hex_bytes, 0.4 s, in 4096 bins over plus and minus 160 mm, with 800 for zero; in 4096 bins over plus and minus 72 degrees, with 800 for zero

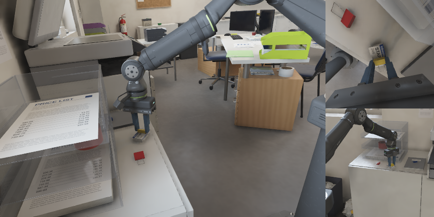R -104 378 648, 0 100 0, -94 0 35, 31. Camera 411, -3 42 90, 100 7 0

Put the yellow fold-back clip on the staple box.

8067FE7CE80080080089A
